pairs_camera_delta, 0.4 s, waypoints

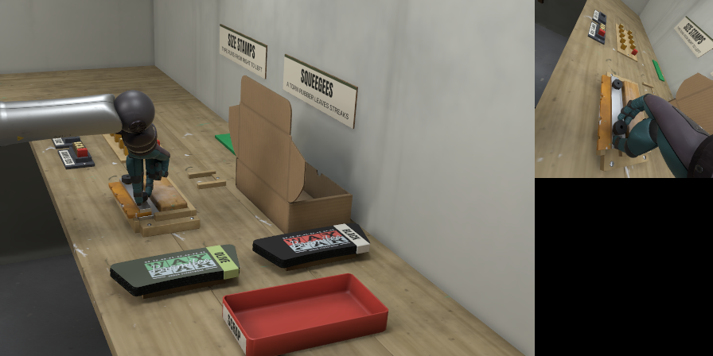R -259 33 1410, -4 94 35, 4 -35 94, 30, tips 16 25 125, 24 70 126, 6 69 125, -10 42 56, -22 42 51. Base. Camera 631, 4 -93 -37

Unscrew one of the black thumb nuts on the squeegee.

position x=-2 y=+0 z=+0 rotation rx=-0.7 ry=+49.5 rz=+19.2 grip=-1 thumb thumb_x=-1 thumb_y=+0 thumb_z=+0 index index_x=+0 index_y=-1 index_z=+0 middle middle_x=+0 middle_y=+0 middle_z=+0 ring ring_x=+0 ring_y=-1 ring_z=+6 little little_x=+0 little_y=-1 little_z=+4 | base forward=+0 left=+0 turn_left=+0.0
